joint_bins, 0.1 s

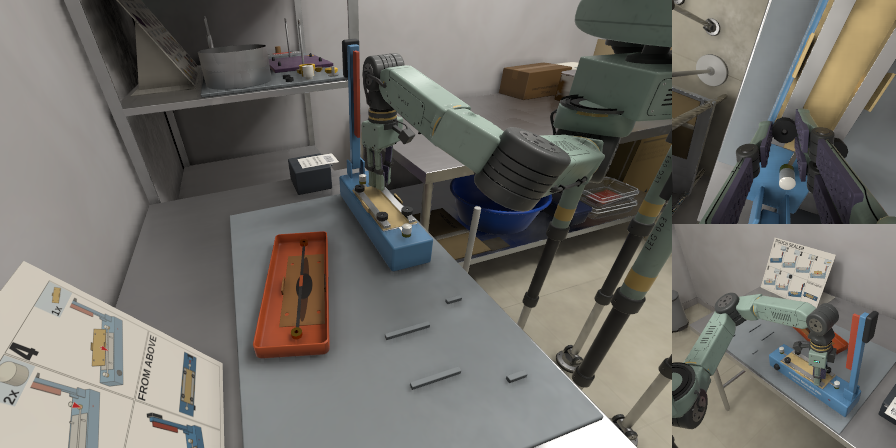R joints -47 102 71 113 71 102 161, 642 -83 908, 0 0 -100, 78 63 0, 22. Torso joints 562. Base. Camera 749 674 1281, 2 -84 -55, -100 2 -6

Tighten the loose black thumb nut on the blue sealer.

128 128 128 128 128 128 128 0 128 128 128 128
